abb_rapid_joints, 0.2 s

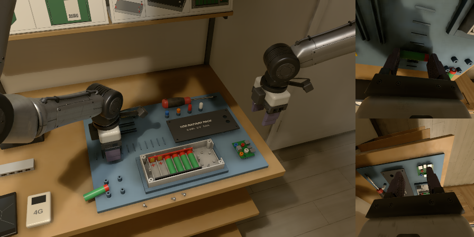R joints -31 51 -59 123 -7 -65 -16, -3 -237 123, 0 0 -100, -100 -1 0, 51. L joints -32 29 -38 105 -1 -63 137, 68 195 38, 0 0 -100, -100 -1 0, 64. Torso joints 608. Base. Camera -503 213 688, 67 -25 -69, -31 -95 4
T_ROB_R: MoveAbsJ [-31.3,51.3,-59.2,122.8,-6.7,-65.4,-16.4], vmax, fine, tool0;
T_ROB_R: g_MoveTo 50.6;
T_ROB_L: MoveAbsJ [-32.4,28.7,-38.3,105.0,-1.0,-62.7,137.4], vmax, fine, tool0;
T_ROB_L: g_MoveTo 63.8;
Set_torso [608.3];
Set_base [0.0,0.0,0.0];

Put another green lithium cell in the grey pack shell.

T_ROB_L: MoveAbsJ [-32.6,28.9,-38.2,105.8,-1.0,-63.1,137.4], vmax, fine, tool0;
T_ROB_L: g_MoveTo 53.8;
Set_base [0.0,-0.1,0.0];
